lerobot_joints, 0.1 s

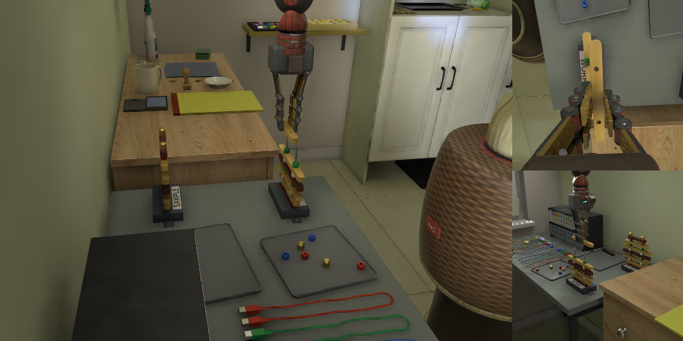R joints 20 6 33 97 0 44 -113, 516 -175 1003, -1 0 -100, 100 5 -1, 15. Torso joints 252. Base. Camera 735 781 1384, -14 -88 -46, -99 14 3
{"j1.pos": 19.9, "j2.pos": 6.2, "j3.pos": 33.1, "j4.pos": 96.8, "j5.pos": -0.1, "j6.pos": 44.1, "j7.pos": -113.0, "grip.pos": 11, "t1.pos": 252.2, "forward.pos": 0.0, "left.pos": 0.0, "turn_left.pos": 0.0}

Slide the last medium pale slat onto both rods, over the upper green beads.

{"j1.pos": 20.3, "j2.pos": 5.1, "j3.pos": 33.7, "j4.pos": 98.3, "j5.pos": 0.0, "j6.pos": 43.2, "j7.pos": -113.4, "grip.pos": 0, "t1.pos": 252.2, "forward.pos": 0.1, "left.pos": 0.0, "turn_left.pos": 0.0}
